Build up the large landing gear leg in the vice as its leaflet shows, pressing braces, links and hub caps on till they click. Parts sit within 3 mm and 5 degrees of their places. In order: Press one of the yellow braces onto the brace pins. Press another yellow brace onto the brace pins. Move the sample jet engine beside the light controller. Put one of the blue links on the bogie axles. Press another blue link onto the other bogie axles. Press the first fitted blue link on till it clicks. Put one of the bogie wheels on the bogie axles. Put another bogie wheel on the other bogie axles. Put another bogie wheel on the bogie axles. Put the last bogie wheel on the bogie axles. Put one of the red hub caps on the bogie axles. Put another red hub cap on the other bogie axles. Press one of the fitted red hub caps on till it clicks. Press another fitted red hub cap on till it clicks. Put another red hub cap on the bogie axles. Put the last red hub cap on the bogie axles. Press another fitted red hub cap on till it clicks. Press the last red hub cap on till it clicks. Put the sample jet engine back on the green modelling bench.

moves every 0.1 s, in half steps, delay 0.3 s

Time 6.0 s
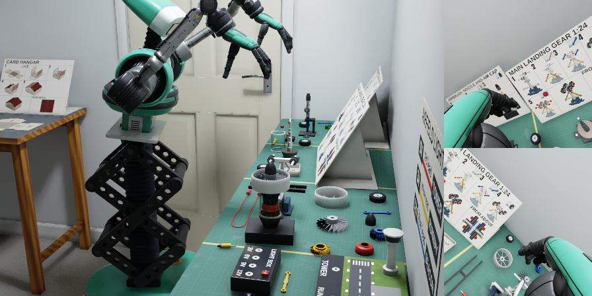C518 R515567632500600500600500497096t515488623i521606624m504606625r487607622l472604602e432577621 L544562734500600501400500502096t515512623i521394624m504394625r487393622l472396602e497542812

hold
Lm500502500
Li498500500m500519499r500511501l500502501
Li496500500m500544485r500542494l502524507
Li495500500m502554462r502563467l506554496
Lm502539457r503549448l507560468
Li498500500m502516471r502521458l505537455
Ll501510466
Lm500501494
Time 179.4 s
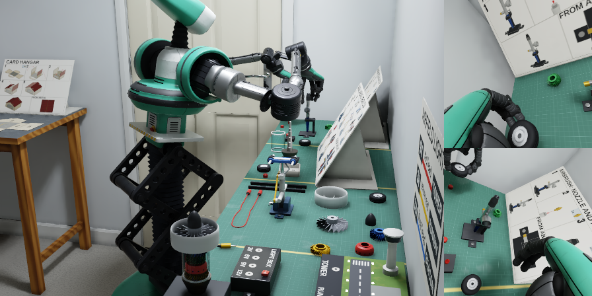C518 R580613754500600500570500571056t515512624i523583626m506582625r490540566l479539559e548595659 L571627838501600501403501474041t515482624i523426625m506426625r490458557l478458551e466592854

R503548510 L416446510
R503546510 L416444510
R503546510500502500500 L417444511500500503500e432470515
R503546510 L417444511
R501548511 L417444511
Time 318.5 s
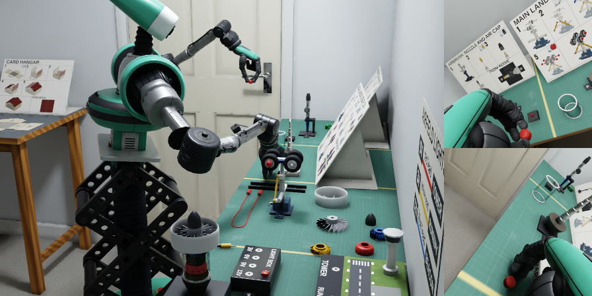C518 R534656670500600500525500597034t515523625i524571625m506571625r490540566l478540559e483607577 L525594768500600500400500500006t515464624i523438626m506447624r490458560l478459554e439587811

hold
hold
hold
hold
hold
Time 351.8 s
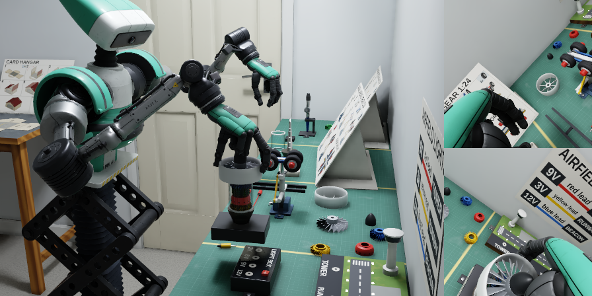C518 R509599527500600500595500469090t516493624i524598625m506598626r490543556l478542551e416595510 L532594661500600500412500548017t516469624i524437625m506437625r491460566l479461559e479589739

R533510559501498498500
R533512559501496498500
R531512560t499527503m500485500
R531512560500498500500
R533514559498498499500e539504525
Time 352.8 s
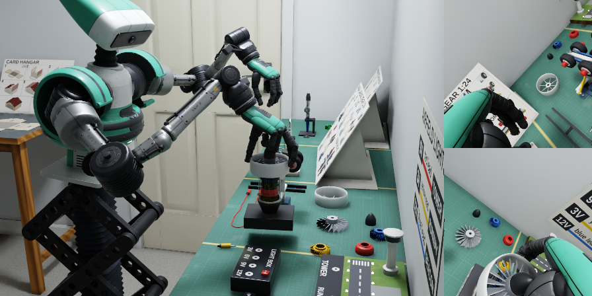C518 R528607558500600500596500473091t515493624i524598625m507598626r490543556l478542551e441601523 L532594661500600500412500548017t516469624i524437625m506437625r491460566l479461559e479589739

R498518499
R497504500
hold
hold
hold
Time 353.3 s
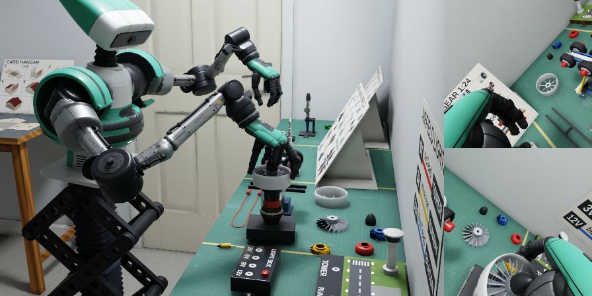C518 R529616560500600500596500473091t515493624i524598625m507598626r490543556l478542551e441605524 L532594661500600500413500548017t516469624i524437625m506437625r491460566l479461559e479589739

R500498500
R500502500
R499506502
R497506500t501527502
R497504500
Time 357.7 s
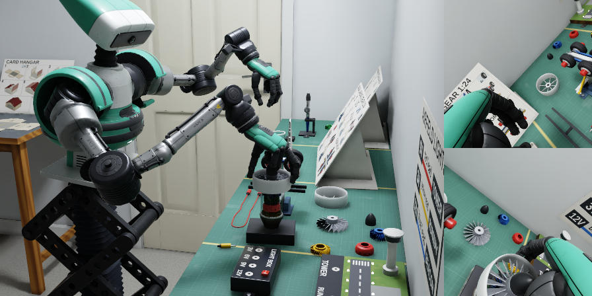C518 R529618560501600500596500473093t515490624i524599625m506599626r490543556l478542551e439606524 L532594661500600500413500548017t516469624i524437625m506437625r491460566l479461559e479589739

Ri500504499r500499504l500499504
Ri500506498l500499503
Ri500503499r500499506l501499505
Ri500501500
Rr500499505l500500503
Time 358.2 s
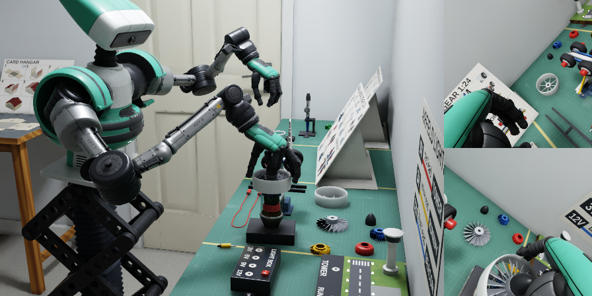C518 R529618560501600500596499473096t515488623i524604625m506605626r490542558l478541552e439606524 L532594661500600500413500548017t516469624i524437625m506437625r491460566l479461559e479589739

Rr500500502l500500502
Rr500500502
hold
Rl501500501
hold
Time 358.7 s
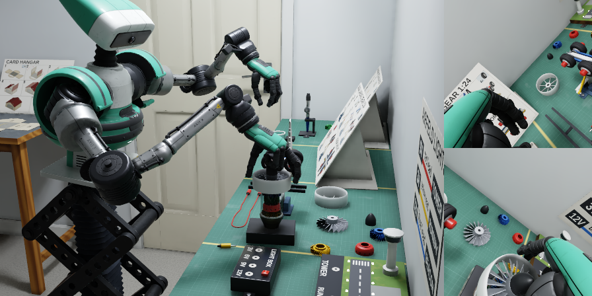C518 R529618560501600500596500473096t515487622i524606624m506606626r490540565l478540558e439606524 L532594661500600500413500548017t516469624i524437625m506437625r491460566l479461559e479589739

Rl500499501
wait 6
R498464499 L500506500
R498430499499500502500 L500514500
R500412500 L499518502
R496412499500498500500 L499518502
R475420496500490500500 L499518502
R451434487500482500500 L500518500
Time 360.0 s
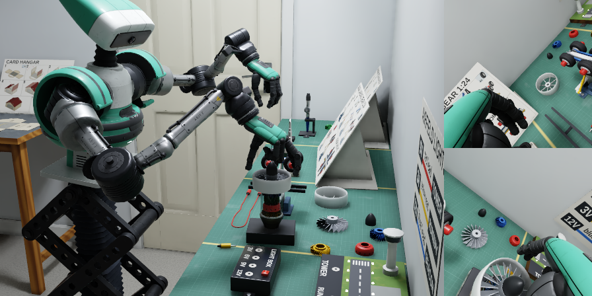C518 R529611560500600500596500473096t515487622i524606624m506606626r490540566l478539560e442603525 L532596661500600500413500548017t516469624i524437625m506437625r491460566l479461559e478590739

R435446482502478501500 L498516499
R425454482502474501500e451476459 L498518499
R421458481502472501500e437468453 L499518502
R425460482502474501500e443474463 L499516502
R455476490502484501500
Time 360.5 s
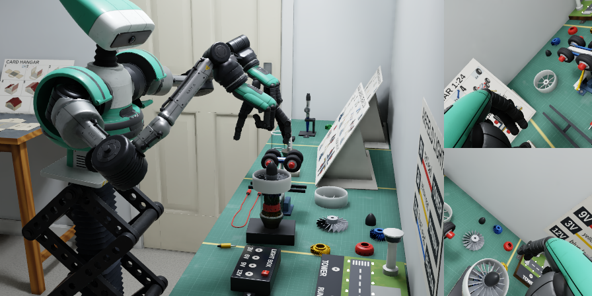C518 R520592558500600500599500484096t515487622i524606624m506606626r490540566l478539560e442596522 L532601661500600500413500548017t516469624i524437625m506437625r491460566l479461559e476591741

R484494498500494503500 L500504500
R500500500500498503500
hold
hold
hold
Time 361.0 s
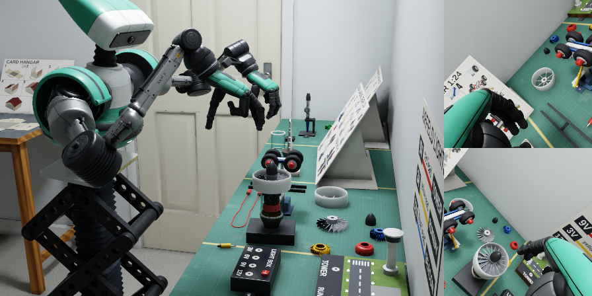C518 R505584554500600500600500501096t515487622i524606624m506606626r490540566l478539560e431592514 L531604661500600500413500548017t516469624i524437625m506437625r491460566l479461559e475591742

hold
L500498500
hold
hold
hold
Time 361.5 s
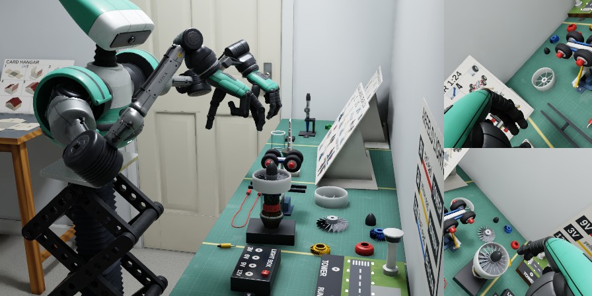C518 R505584554499600500600501502096t515487622i524606624m506606626r490540566l478539560e431592514 L532604661500600500413500548017t516469624i524437625m506437625r491460566l479461559e475591742

hold
hold
hold
hold
hold
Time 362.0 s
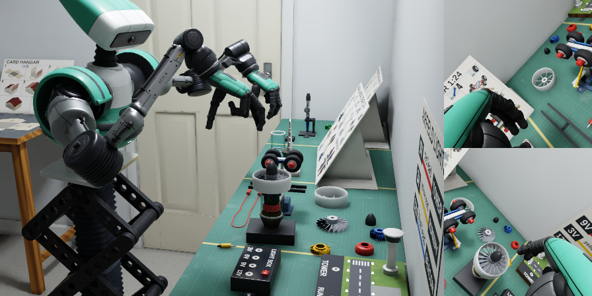C518 R506584554499600500600501502096t515487622i524606624m506606626r490540566l478539560e431592514 L532604661500600500413500548017t516469624i524437625m506437625r491460566l479461559e475591742

hold
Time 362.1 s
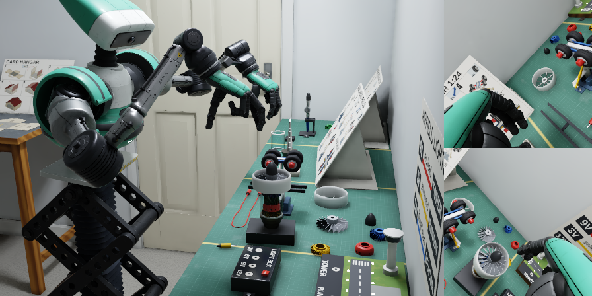C518 R506584554499600500600501502096t515487622i524606624m506606626r490540566l478539560e431592514 L532604661500600500413500548017t516469624i524437625m506437625r491460566l479461559e475591742

hold
hold
hold
hold
hold
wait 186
done
